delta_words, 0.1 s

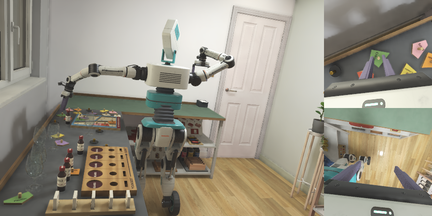R 371 192 2253, 0 100 0, 97 0 22, 128. L -755 557 1961, -24 97 1, 3 -1 100, 31. Base. Camera 614, 3 22 98, 99 -13 0

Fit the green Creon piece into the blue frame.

R right 0 L down 3 B500500500
